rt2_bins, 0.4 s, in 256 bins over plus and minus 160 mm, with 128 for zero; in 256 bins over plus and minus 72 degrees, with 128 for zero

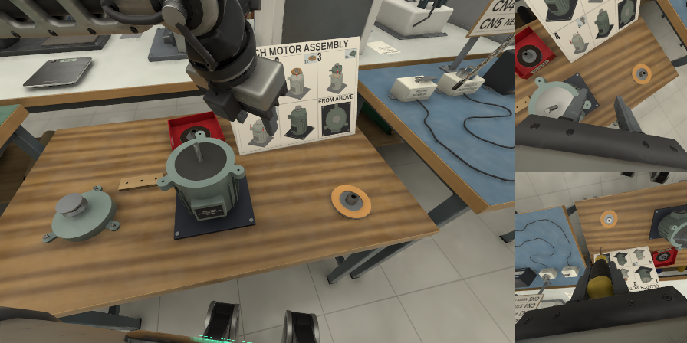R 393 -259 473, 29 3 -96, -36 93 -9, 29. L 393 41 278, 39 -19 -90, -46 -89 0, 50. Base. Head 6 51. Camera 116 8 489, 63 7 -78, 11 -99 0

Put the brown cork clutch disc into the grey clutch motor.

0 128 128 128 128 128 128 254 132 80 93 128 128 118 140 128 128 128 128 128
